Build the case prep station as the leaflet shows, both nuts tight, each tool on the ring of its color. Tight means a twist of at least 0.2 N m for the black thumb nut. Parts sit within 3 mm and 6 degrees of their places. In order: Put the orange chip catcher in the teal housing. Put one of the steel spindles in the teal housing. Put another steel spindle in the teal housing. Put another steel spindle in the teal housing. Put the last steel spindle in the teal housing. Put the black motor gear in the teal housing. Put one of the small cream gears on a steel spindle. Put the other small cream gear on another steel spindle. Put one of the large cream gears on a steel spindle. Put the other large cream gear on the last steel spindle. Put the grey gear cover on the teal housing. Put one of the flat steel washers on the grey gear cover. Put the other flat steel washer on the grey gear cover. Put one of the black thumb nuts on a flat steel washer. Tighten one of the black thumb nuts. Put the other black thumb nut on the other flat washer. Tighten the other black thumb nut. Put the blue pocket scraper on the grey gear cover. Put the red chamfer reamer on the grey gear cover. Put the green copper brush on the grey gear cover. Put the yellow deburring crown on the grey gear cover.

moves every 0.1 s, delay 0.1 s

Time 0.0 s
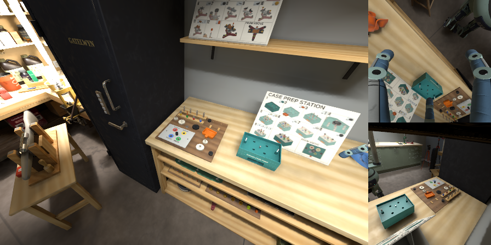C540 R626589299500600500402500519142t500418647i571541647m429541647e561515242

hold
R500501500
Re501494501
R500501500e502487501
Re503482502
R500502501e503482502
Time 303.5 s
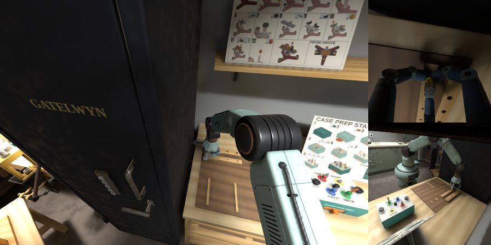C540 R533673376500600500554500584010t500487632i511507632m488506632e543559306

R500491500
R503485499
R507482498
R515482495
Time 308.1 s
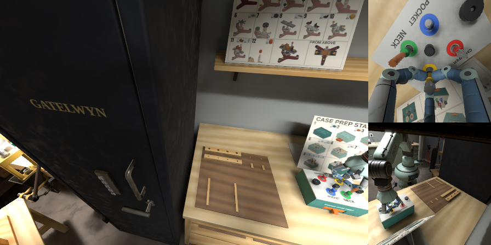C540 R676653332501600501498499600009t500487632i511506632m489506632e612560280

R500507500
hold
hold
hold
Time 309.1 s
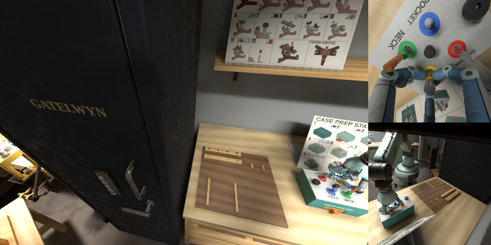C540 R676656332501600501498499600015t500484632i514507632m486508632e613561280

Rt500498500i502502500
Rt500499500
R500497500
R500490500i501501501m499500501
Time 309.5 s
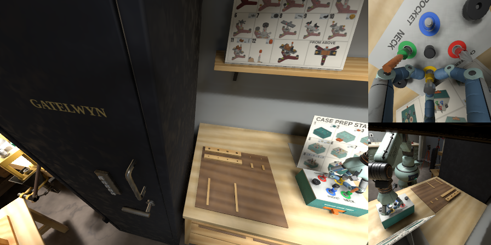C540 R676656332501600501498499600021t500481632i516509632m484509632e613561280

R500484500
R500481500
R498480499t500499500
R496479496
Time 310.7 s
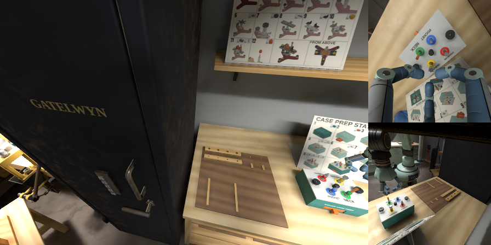C540 R669627325501600501498499600022t500480632i517510633m483509633e603543272

hold
hold
hold
hold
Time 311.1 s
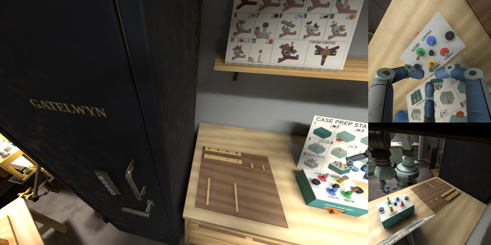C540 R668626325501600501498499600022t500480632i517510633m483509633e602542272

hold
hold
hold
hold
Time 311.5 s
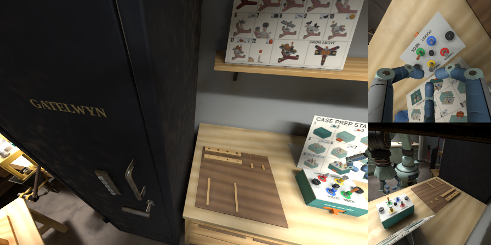C540 R668626325501600501498499600022t500480632i517510633m483509633e602542272

done
